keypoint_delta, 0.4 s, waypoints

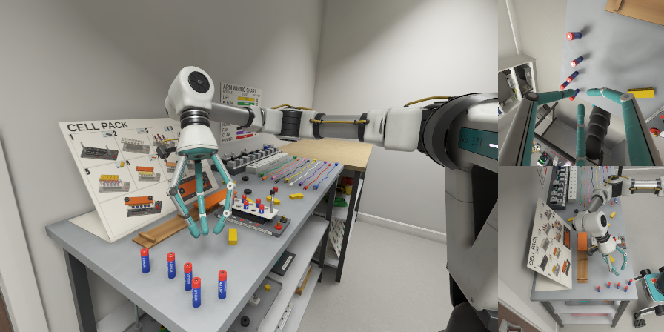R -71 233 376, 18 88 -44, 70 20 69, 28, tips 0 -21 199, 18 10 199, -18 10 199. Base. Camera 325, 1 27 96, 100 -5 0

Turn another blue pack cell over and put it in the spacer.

R469519470516484481505489477t500500500i500500500m499500500 B500500500
